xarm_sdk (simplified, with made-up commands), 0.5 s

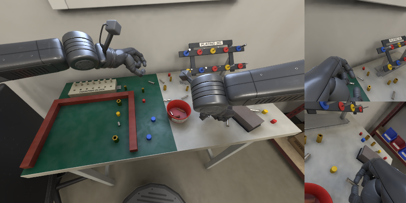R 429 -163 19, 3 2 -100, 54 -84 0, 0, tips 18 37 105, 19 54 107, 7 44 68, -10 40 60, -21 40 55. L 542 86 137, 8 -68 -73, -100 -5 -6, 11, tips 17 -28 106, 18 -66 108, 6 -44 74, -10 -40 66, -21 -39 60. Base. Camera 161 11 406, 64 9 -76, 12 -99 -2
right.set_servo_cartesian([429.2, -162.8, 19.3, -179.9, -1.9, 32.9])
right.set_gripper_position(0)
right.move_thumb(17.6, 36.8, 105.5)
right.move_index(18.8, 54.1, 107.4)
right.move_middle(6.6, 44.0, 67.9)
right.move_ring(-9.7, 40.1, 60.5)
right.move_little(-21.3, 40.2, 54.8)
left.set_servo_cartesian([541.9, 86.1, 137.0, -175.6, -42.7, -90.0])
left.set_gripper_position(101)
left.move_thumb(17.2, -28.3, 106.3)
left.move_index(17.6, -65.6, 107.6)
left.move_middle(5.8, -43.8, 74.2)
left.move_ring(-10.0, -40.2, 66.0)
left.move_little(-21.0, -38.9, 59.6)
base.move(0.0, 0.0, 0.0)

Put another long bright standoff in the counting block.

right.set_servo_cartesian([520.8, -86.3, 71.7, -179.9, -25.6, 61.3])
right.set_gripper_position(3)
right.move_thumb(17.8, 41.8, 103.3)
right.move_index(19.2, 49.4, 104.9)
right.move_middle(6.7, 45.0, 63.0)
right.move_ring(-9.6, 41.0, 56.6)
right.move_little(-21.6, 42.1, 50.8)
left.set_servo_cartesian([542.2, 86.2, 136.9, -175.6, -42.6, -90.0])
left.move_thumb(17.2, -28.2, 106.3)
left.move_index(16.9, -65.2, 107.4)
left.move_middle(5.7, -43.9, 74.3)
left.move_little(-20.7, -39.0, 59.7)
